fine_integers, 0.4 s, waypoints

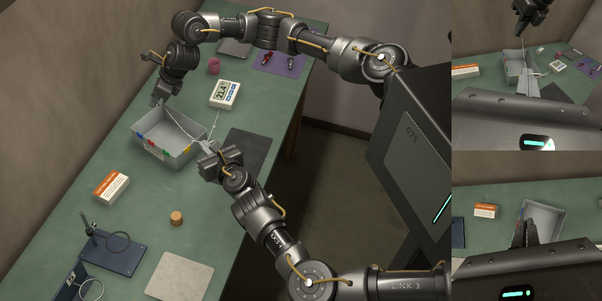R 584 -600 203, 45 -20 -87, -43 -90 -2, 5. L 482 -386 210, 22 -94 -27, -97 -23 0, 0. Camera 649 418 1169, -18 -62 -77, -96 28 0
58400,-60016,20269,28768,-6501,7627,479,48203,-38554,21015,15942,-12685,12138,0

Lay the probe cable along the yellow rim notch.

60746,-61217,13587,28418,-11433,2502,432,48116,-38614,20960,15937,-12699,12132,0
